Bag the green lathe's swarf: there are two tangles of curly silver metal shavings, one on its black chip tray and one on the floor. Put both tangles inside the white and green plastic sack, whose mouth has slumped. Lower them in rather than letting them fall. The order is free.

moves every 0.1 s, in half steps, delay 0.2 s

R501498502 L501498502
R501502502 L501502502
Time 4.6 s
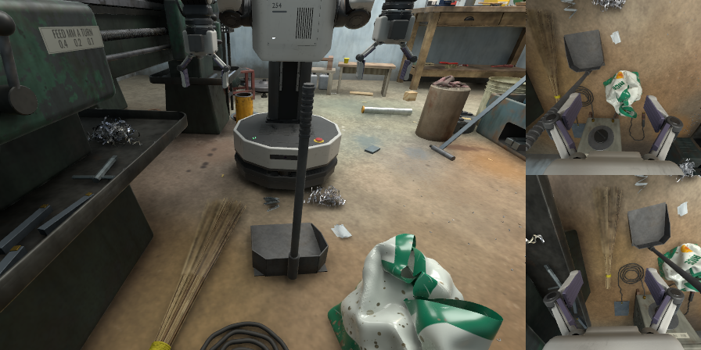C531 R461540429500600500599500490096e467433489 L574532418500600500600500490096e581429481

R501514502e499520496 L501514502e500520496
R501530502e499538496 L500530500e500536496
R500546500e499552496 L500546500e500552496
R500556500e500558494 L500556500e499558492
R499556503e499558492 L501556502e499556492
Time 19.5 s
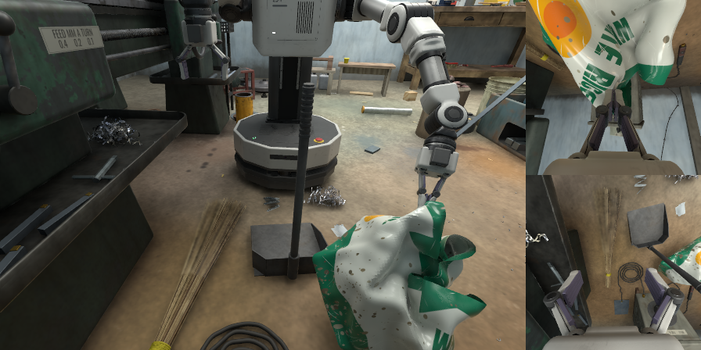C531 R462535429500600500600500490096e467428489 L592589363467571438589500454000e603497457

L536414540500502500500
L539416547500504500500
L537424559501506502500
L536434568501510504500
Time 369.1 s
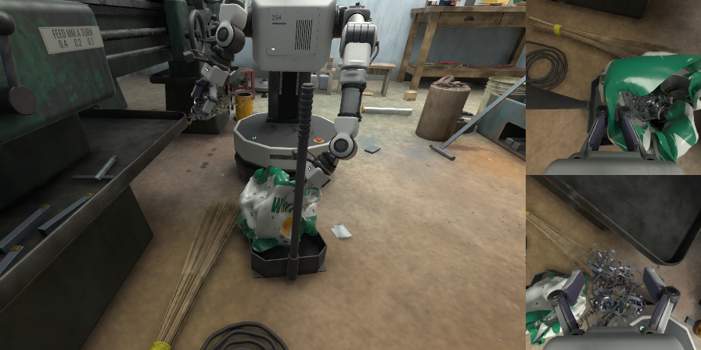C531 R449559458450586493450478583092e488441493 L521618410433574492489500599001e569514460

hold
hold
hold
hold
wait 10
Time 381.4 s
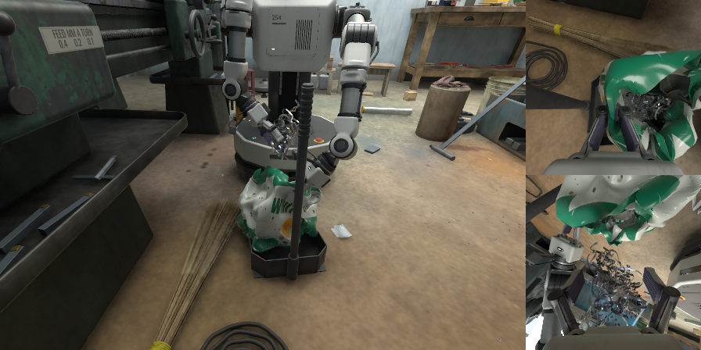C531 R513588450566571476480547586092e484472475 L521618410433574492489500599001e569514460

hold
hold
hold
hold
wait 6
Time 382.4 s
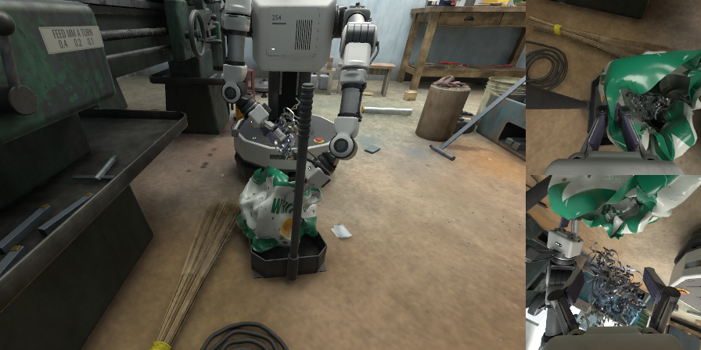C531 R514588450568570477481547586092e484473474 L521618410433574492489500599001e569514460

hold
hold
hold
hold
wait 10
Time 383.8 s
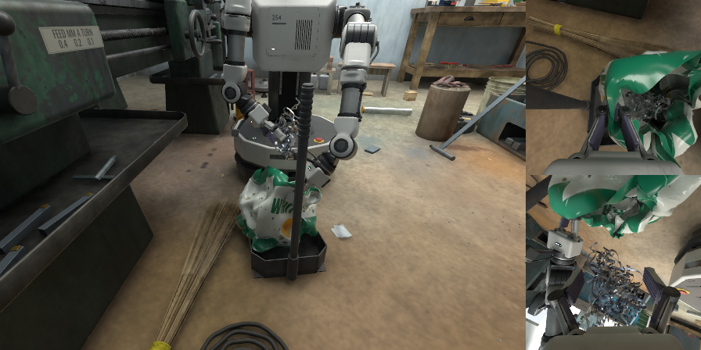C531 R514588450568570477481547586092e484473474 L521618410433574492489500599001e569514460

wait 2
R511514496501506497500
R521532488503512497500
R530552483505514496500
R531558480505514496500
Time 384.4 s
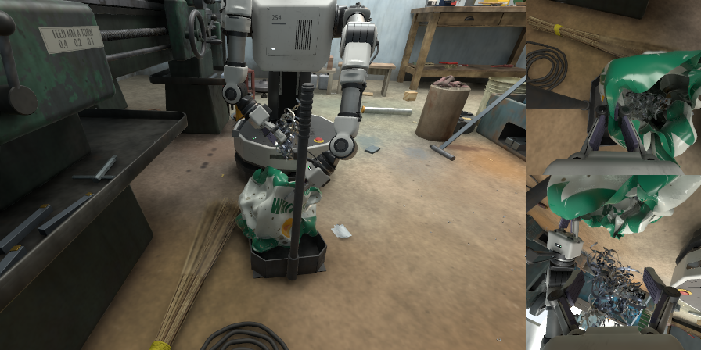C531 R516591449568569476484546587092e485476474 L521618410433574492489500599001e569514460

R525558480503512497500
R516554481501510497500
R508552480
R506552481500504500500
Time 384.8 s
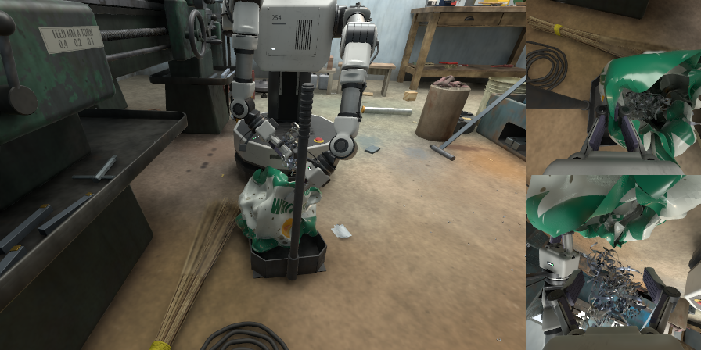C531 R521603444568568472492544589092e488487472 L521618410433574492489500599001e569514460

R501548480499504503500
R500544483499506503500
R498538484499506503500
R496536484501506502500
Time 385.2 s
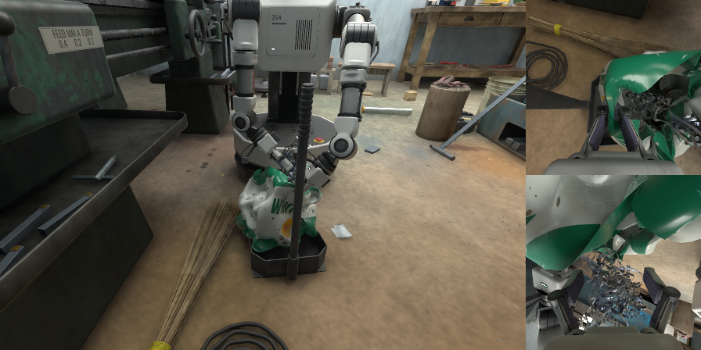C531 R522612441567569471494544590092e486497470 L521618410433574492489500599001e569514460

R496532484501508502500
R496532484500508504500
R496532484500508504500
R495528487500508504500
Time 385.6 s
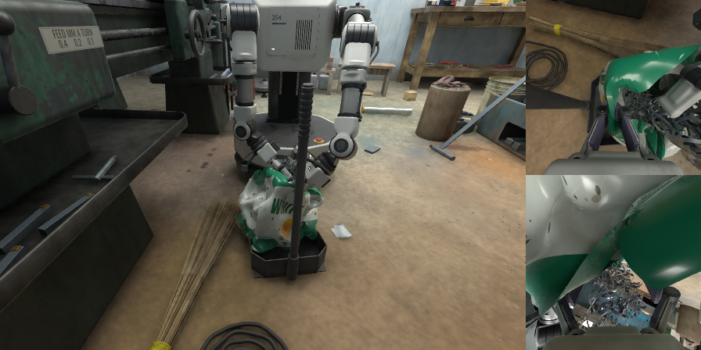C531 R521619438564570468497544590092e485504470 L521618410433574492489500599001e569514460

R497518491
hold
R500500500
hold
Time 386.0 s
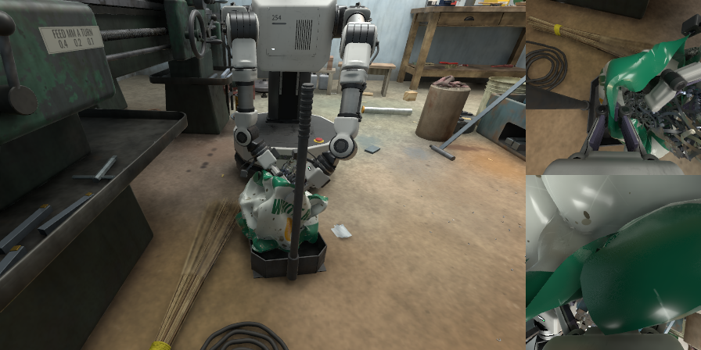C531 R521623436562570466500544590092e485507470 L521618410433574492489500599001e569514460

hold
hold
L501496502500500500500
hold
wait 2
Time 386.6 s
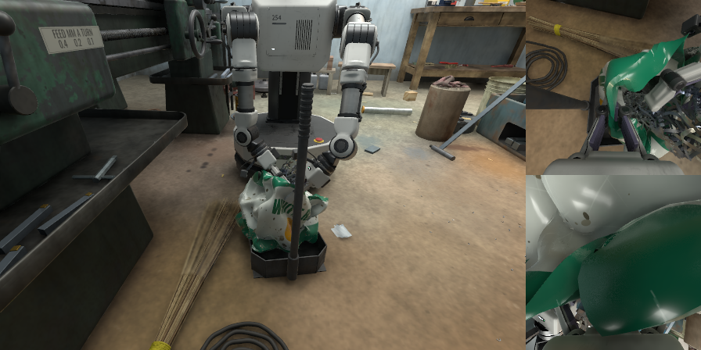C531 R521623436562570466500544590092e485507470 L521618410433574493489500599001e569514460

hold
hold
hold
hold
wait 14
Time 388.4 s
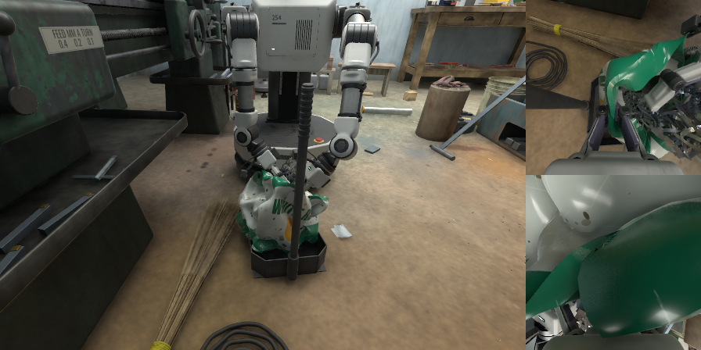C531 R521623436562571466500544590092e485507470 L521618410433574493489500599001e569514460

R491508493501504502500
R482516485501508504500
R474522482502510506500
R475522484503510508500
R477524483501508508500
R477524485500508506500
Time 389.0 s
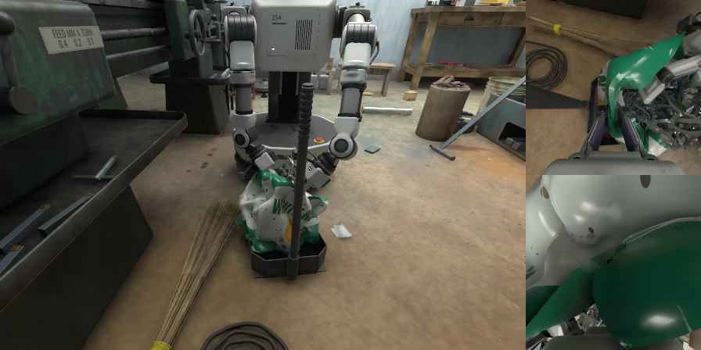C531 R516626433558572463503543590092e482510470 L521618410433574492489500599001e569514460

R479526484500508506500
R482528487502508506500
R487530488502506506500
R490530489502506506500
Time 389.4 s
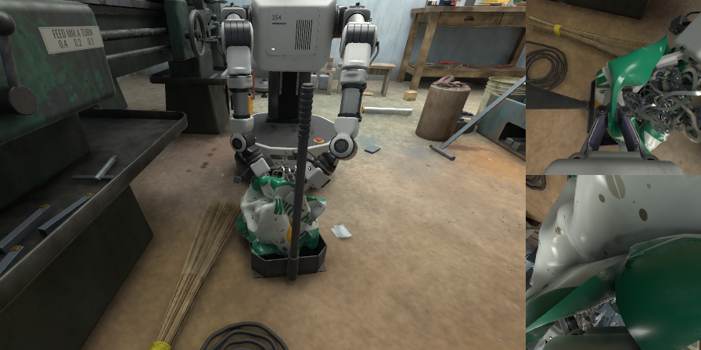C531 R512631429554574460507543590092e480514470 L521618410433574492489500599001e569514460

R490532491
R488534492500504506500
R489536493500504506500
R490526491500506504500
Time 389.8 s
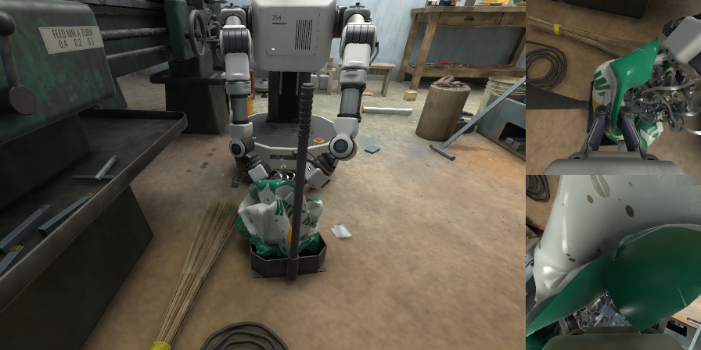C531 R511636427552576460508543590092e479520471 L521618410433574492489500599001e569514460

R494516496
hold
hold
hold
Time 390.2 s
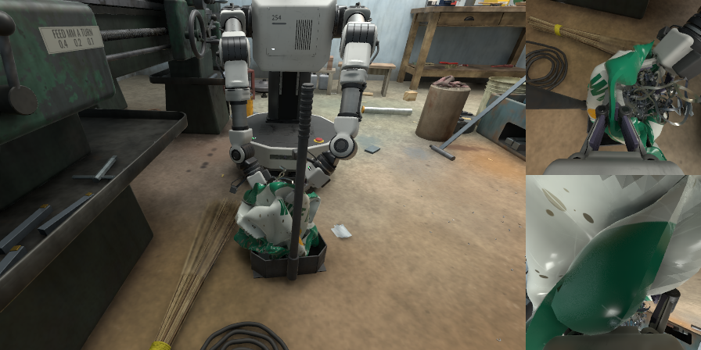C531 R509641426549577458510542590092e478523472 L521618410433574492489500599001e569514460

R500500500
hold
hold
hold
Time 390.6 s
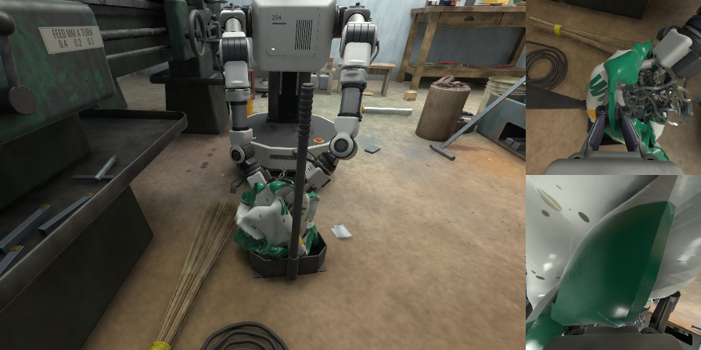C531 R509641426548577458510542590092e478524472 L521618410433574492489500599001e569514460

hold
hold
hold
hold
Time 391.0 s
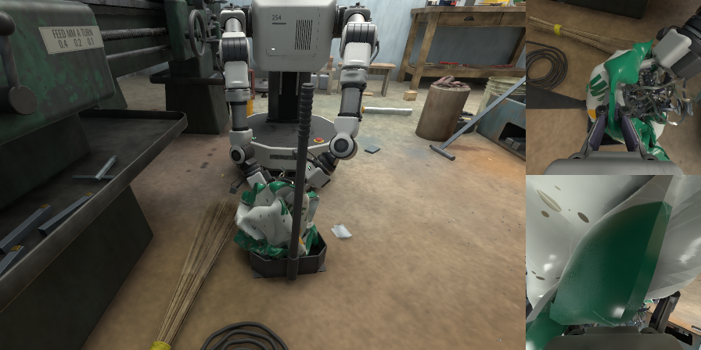C531 R509641426548577458510542590092e478524472 L521618410433574492489500599001e569514460

hold
hold
hold
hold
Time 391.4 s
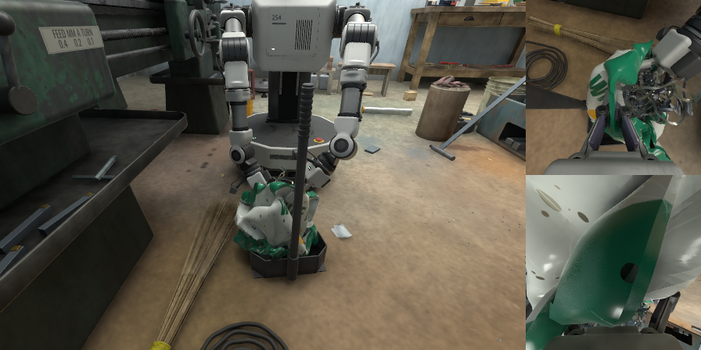C531 R509641426548577458510543590092e478524472 L521618410433574492489500599001e569514460

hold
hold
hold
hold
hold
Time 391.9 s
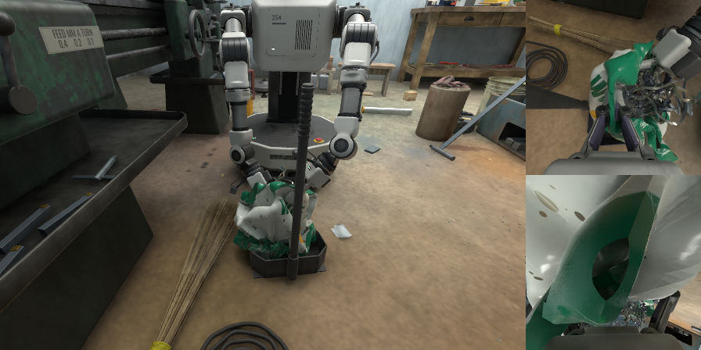C531 R509641426548577458510543590092e478524472 L521618410433574492489500599001e569514460

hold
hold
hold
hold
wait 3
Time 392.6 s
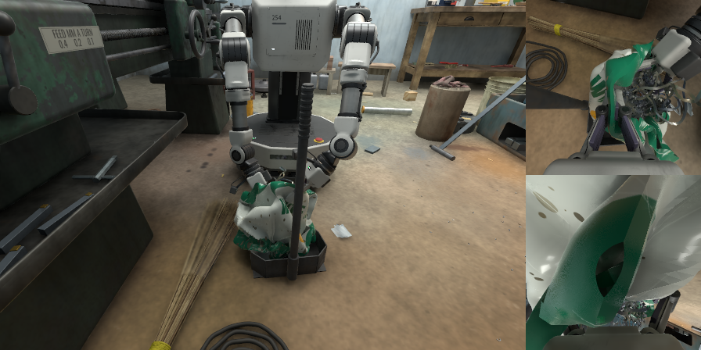C531 R509641426548577458510543590092e478524472 L521618410433574492489500599001e569514460

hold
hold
R500502500
R498506501
R498510501500502500500
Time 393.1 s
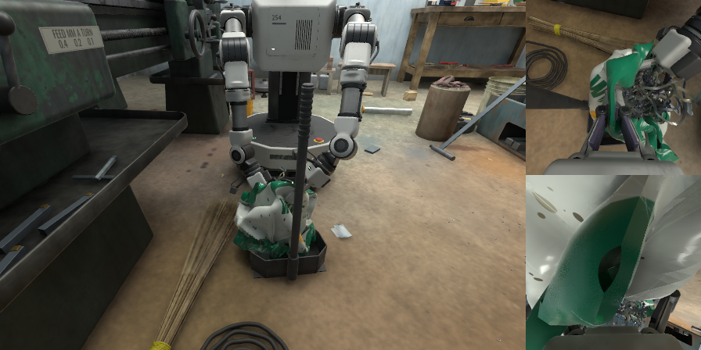C531 R509641426548577458510543590092e478524472 L521618410433574492489500599001e569514460

R498512501
R498512501500502500500
R498512501
R498512501502502499500
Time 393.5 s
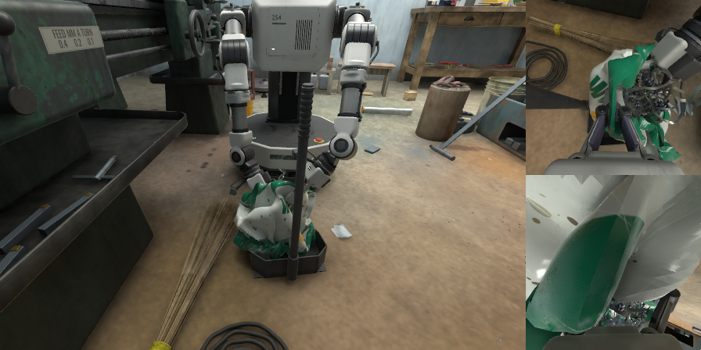C531 R509643426548577458510542590092e478526472 L521618410433574492489500599001e569514460

R500512500
R498510501
R498510501500502500500
R499512503
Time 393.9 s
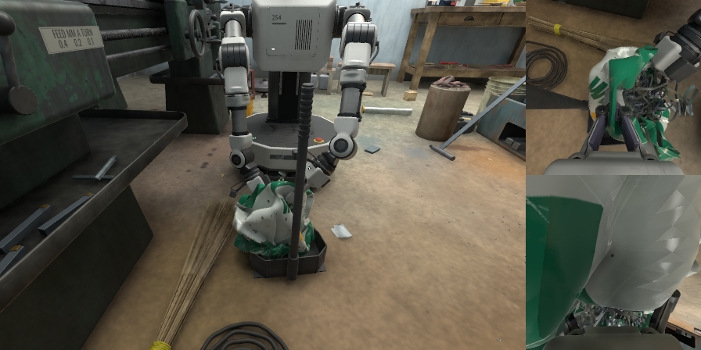C531 R508646425548577458512542590092e478529473 L521618410433574492489500599001e569514460

R499512503
R498512501
R501494502 L501498502
hold
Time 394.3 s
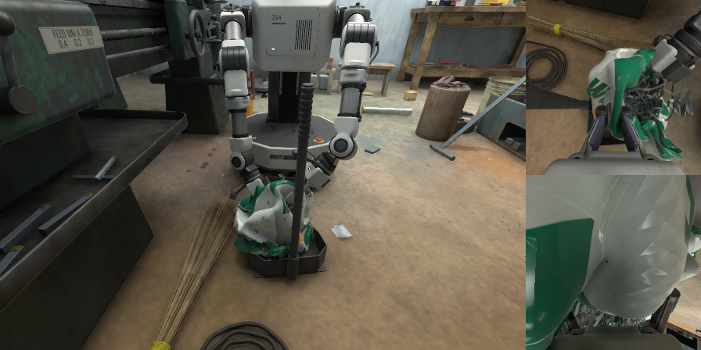C531 R508648425547577458512542590092e477531474 L521618410433574492489500599001e569514460

hold
hold
hold
hold
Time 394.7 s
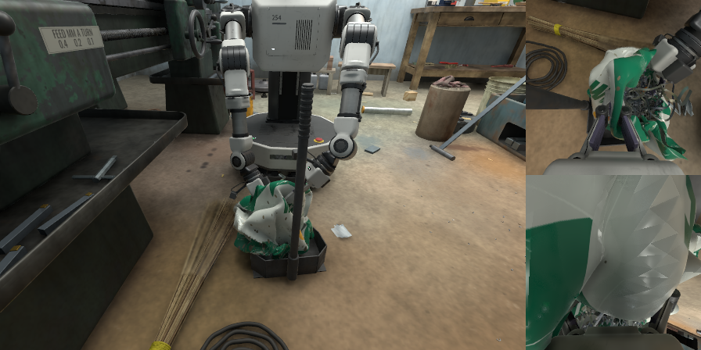C531 R508647426547578458512541590092e478530473 L521618411433574492489500599001e569514460

hold
hold
hold
hold
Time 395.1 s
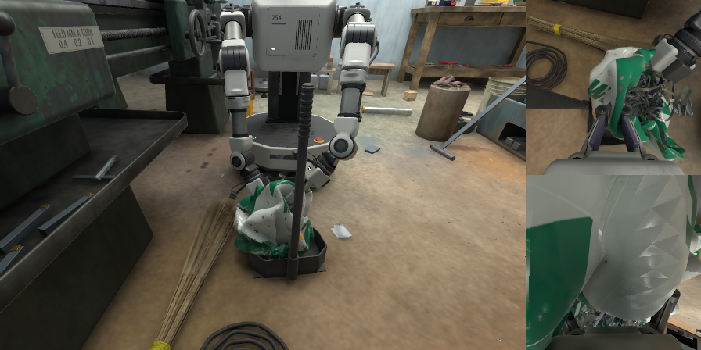C531 R508647426547578458512541590092e478530473 L521618411433574492489500599001e569514460

hold
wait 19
R498502501502502499500
R498508501
R498512501
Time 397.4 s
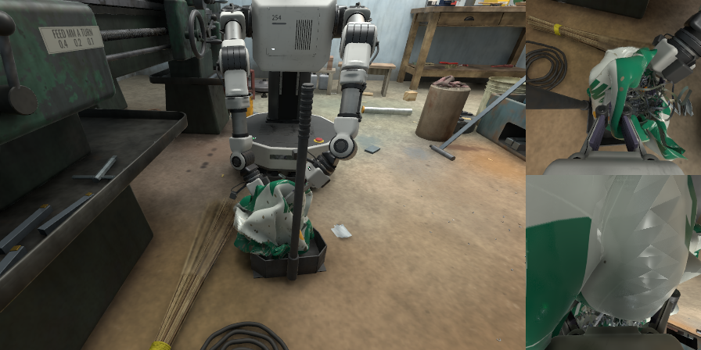C531 R508647425547578458512542590092e478530473 L521618411433574492489500599001e569514460

R499512503
R499512503
R499514503
R499516503
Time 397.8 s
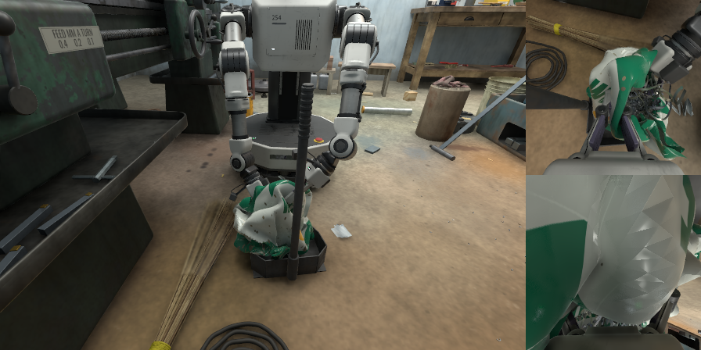C531 R508649425547578458513541590092e477533474 L521618411434574492489500599001e569514460

R501494502500500500500 L501498502
hold
hold
hold
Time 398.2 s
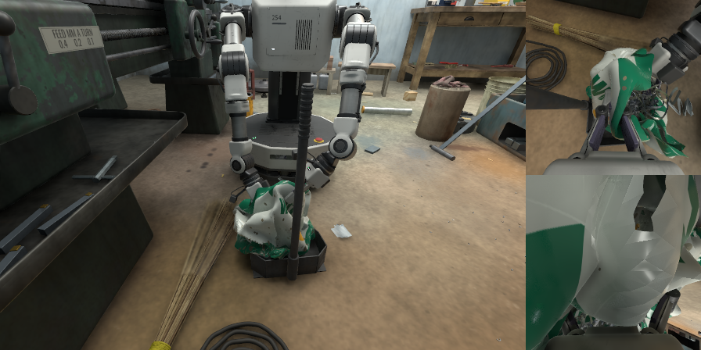C531 R508649425546577457513542590092e477533474 L521619411434574492489500599001e569514460

hold
hold
hold
hold
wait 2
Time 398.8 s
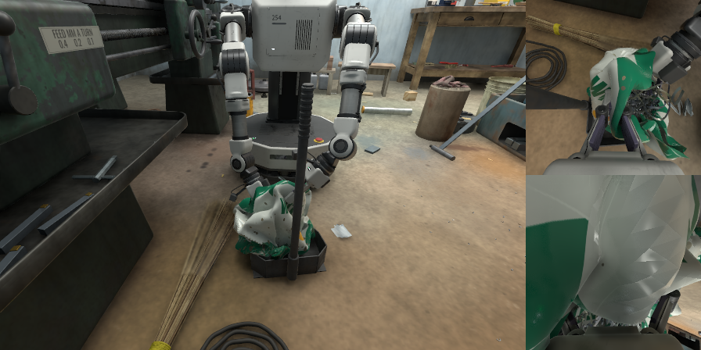C531 R508649425546578457513542590092e477533474 L521619411434574493489500599001e569514460

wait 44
R500500504
R500502504503498501500
R497506503501498504500
R498510501502496506500
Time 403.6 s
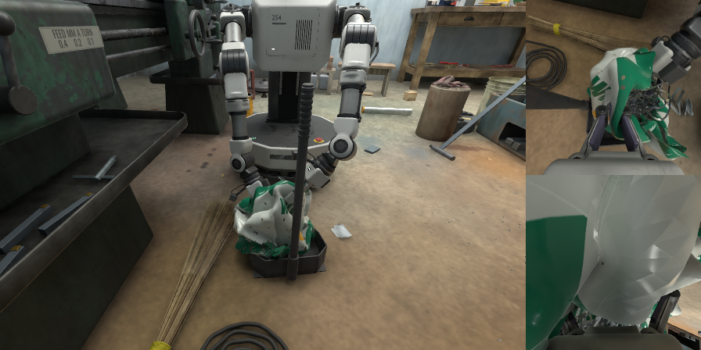C531 R508649425546578458513541590092e477533474 L521619411433574492489500599001e569514460

R496512501503496508500
R497512503503496509500
R495514504503496509500
R496514506503496509500
